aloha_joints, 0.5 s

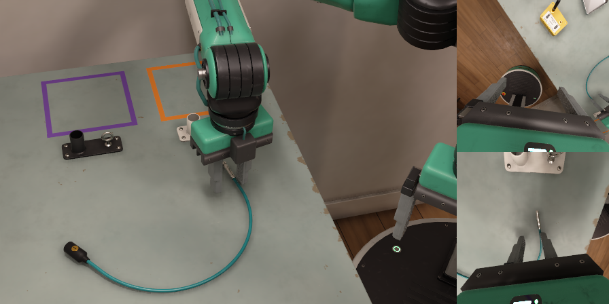R joints 69 89 -67 131 90 -91 -16, 389 -421 25, 0 0 -100, -84 54 0, 34. L joints 92 3 -65 92 93 -115 90, 494 -83 199, 0 0 -100, 0 -100 0, 110. Torso joints 468. Camera 1044 -75 812, -63 -34 -70, -50 86 4
[1.605, 0.054, -1.130, 1.602, 1.623, -2.012, 1.567, 1.00, 1.197, 1.555, -1.169, 2.283, 1.578, -1.594, -0.276, 0.31, 0.468]

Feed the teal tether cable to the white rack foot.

[1.605, 0.054, -1.130, 1.602, 1.623, -2.012, 1.567, 1.00, 1.193, 1.553, -1.170, 2.294, 1.575, -1.591, -0.262, 0.31, 0.468]
